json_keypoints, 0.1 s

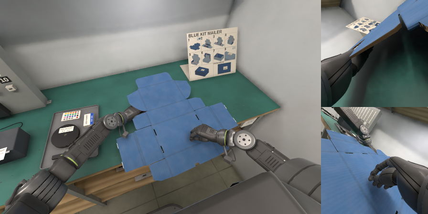R 354 -260 827, 28 35 -89, 74 52 43, 0, tips 12 50 101, 20 41 101, 3 39 103, -10 42 102, -23 43 92. L 585 -75 772, 24 -33 -91, -43 81 -40, 25, tips 47 -87 62, 22 -120 81, 3 -128 86, -15 -122 82, -33 -104 71. Base. Head -20 50. Camera 125 -28 1399, 60 -22 -77, -34 -94 0
{"right": {"points": [320.2, -301.8, 933.8, 346.5, -264.9, 822.3, 361.2, -254.6, 831.0], "thumb": [12.3, 49.9, 100.7], "index": [19.7, 41.2, 101.5], "middle": [3.2, 39.0, 102.7], "ring": [-10.2, 41.6, 102.3], "little": [-23.3, 43.4, 91.7]}, "left": {"points": [556.5, -35.7, 881.7, 575.1, -57.2, 763.0, 594.3, -93.2, 780.9], "thumb": [46.7, -87.3, 62.4], "index": [22.4, -120.4, 81.5], "middle": [3.3, -128.4, 85.9], "ring": [-14.8, -121.6, 81.8], "little": [-33.1, -103.6, 71.4]}, "base": [0.0, 0.0, 0.000], "head": [-0.348, 0.873]}

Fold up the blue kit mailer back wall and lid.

{"right": {"points": [337.8, -319.8, 923.5, 373.8, -263.7, 823.3, 386.6, -254.0, 835.3], "thumb": [9.4, 39.0, 104.5], "index": [20.8, 42.2, 102.7], "middle": [3.4, 41.7, 104.9], "ring": [-10.2, 41.7, 102.3]}, "left": {"points": [556.5, -35.6, 881.7, 575.3, -57.3, 763.0, 594.4, -93.1, 780.9], "thumb": [46.2, -87.7, 62.4], "index": [22.3, -120.5, 80.8], "middle": [3.3, -128.5, 85.8], "ring": [-15.2, -121.3, 82.0], "little": [-34.0, -103.4, 72.1]}, "base": [0.1, 0.2, 0.000]}
